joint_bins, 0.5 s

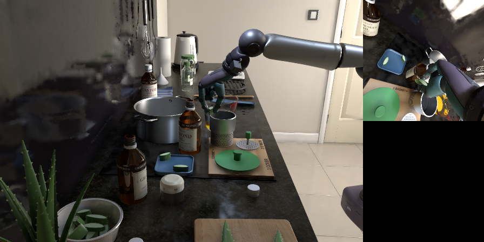R joints 21 18 8 63 -18 65 17, 590 -188 163, -5 -9 -99, 86 -51 0, 2, tips 15 35 124, 16 59 126, 7 44 69, -10 41 61, -21 40 55. Torso joints 479. Base. Camera 900 782 520, -20 -91 -37, -98 22 0

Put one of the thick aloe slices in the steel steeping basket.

165 112 122 154 171 111 91 1 128 128 128 128 128 128 128 128 128 128 128 128 128 128 128 128 128 128 128
